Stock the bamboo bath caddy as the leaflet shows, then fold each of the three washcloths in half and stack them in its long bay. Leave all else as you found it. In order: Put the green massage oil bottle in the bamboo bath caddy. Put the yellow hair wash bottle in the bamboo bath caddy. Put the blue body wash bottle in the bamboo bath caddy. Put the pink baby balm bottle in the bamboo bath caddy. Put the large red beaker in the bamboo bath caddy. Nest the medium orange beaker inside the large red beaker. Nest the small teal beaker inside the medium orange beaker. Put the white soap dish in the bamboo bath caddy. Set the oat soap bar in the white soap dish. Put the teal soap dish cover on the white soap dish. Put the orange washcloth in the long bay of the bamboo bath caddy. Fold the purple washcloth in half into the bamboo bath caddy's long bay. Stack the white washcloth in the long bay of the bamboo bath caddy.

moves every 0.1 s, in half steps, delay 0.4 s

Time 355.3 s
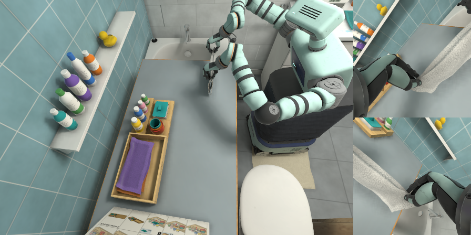C559 R533688461501600500402501519005t514531603i518547604m503548604e583654526 L524687414500600500598500481003t514476605i518460605m503461605e576665344

R500494484502498502500 L500494486500500502500
R500492472502498504500 L498492472500500504500
R501492462500498506500 L497490462502500506500
R501490456500498506500 L497492458502502506500
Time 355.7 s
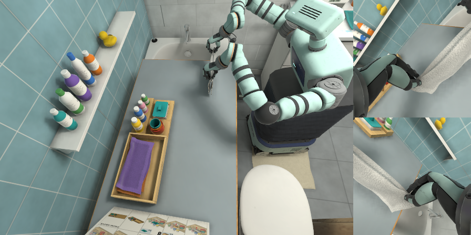C559 R533688461501600500402501519005t514531603i518547604m503548604e583654526 L524687414500600500598500481003t514476605i518460605m503461605e576665344

R501490456502498506500 L497492458500502506500
R501492456502498506500 L495490456500502506500
R501492456500498506500 L495492456502502504500
R499494456500498506500 L497494456502502506500
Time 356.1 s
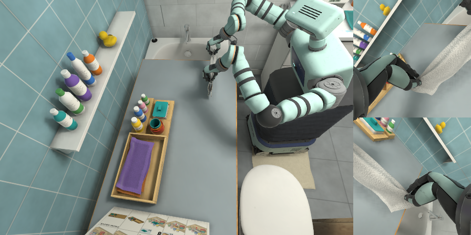C559 R532687456498600500402498518005t514531603i518548604m503548604e580653522 L523686409498600500598502481003t514476605i518460605m503461605e577666339

R499496456500496506500 L497496458500502506500
R501496456500496508500 L495496458500502506500
R501496456500498508500 L495496458502500506500
R501498456500498506500 L495496456502500506500
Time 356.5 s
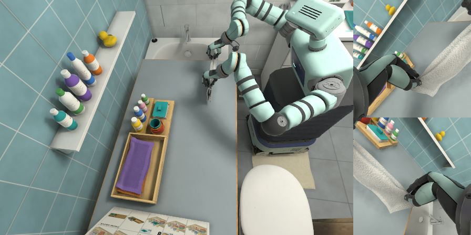C559 R532685446494600501401494516005t514531603i518548605m503548604e577651514 L522685399494600502598506480003t514476605i518460605m503461605e581668331

R499498456500498506500 L497496456502502506500
R499498458500498506500e487512458 L497498458500502506500
R501498458500498506500e487516458 L495498458500502506500
R501498458500498506500e491508458 L495496458502502504500
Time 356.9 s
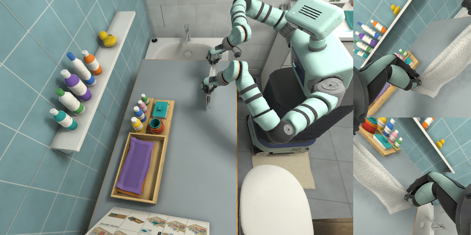C559 R531685436489599502402489514004t514531603i518548605m503548604e574650505 L520685389489599503597511479003t514476605i518460605m503461605e585670324

R499496458500496506500e493506458 L497496458502502504500
R501496456500496506500e493512460 L497496458500502506500
R501498456500498508500e495508454 L495496460500500506500
R501500458500498506500e497508458 L495496460502500506500
